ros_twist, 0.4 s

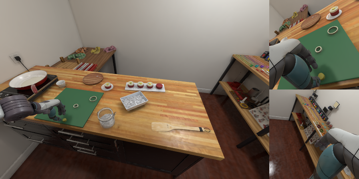R 422 -585 1308, 0 0 -100, 69 -72 0, 119, tips 21 -14 152, 30 130 154, 6 130 155. L 431 554 967, 0 0 -100, -96 -27 0, 24, tips 21 -36 153, 30 -80 155, 6 -80 154. Base. Head 12 41. Camera 148 17 1525, 74 15 -66, 20 -98 0

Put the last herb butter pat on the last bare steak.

right_twist: {linear: {x: 0.000, y: 0.000, z: 0.000}, angular: {x: 0.00, y: 0.00, z: 0.00}}
right_gripper: {position: 0.119}
right_thumb: {thumb_x: 0.000, thumb_y: 0.000, thumb_z: 0.000}
right_index: {index_x: 0.000, index_y: 0.000, index_z: 0.000}
right_middle: {middle_x: 0.000, middle_y: 0.000, middle_z: 0.000}
left_twist: {linear: {x: 0.001, y: -0.002, z: -0.049}, angular: {x: 0.00, y: 0.00, z: 0.00}}
left_gripper: {position: 0.024}
left_thumb: {thumb_x: 0.000, thumb_y: 0.000, thumb_z: 0.000}
left_index: {index_x: 0.000, index_y: 0.000, index_z: 0.000}
left_middle: {middle_x: 0.000, middle_y: 0.000, middle_z: 0.000}
cmd_vel: {linear: {x: 0.000, y: 0.000}, angular: {z: 0.000}}
head: {pan: 0.00, tilt: 0.00}
